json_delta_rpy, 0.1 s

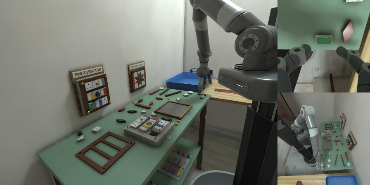R 47 -487 908, -2 -3 -100, -63 -77 4, 52, tips 0 -38 176, 30 125 157, 0 37 178, -30 125 157. Base. Camera 532 602 1291, 2 -94 -33, -100 0 -8

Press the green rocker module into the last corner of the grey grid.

{}
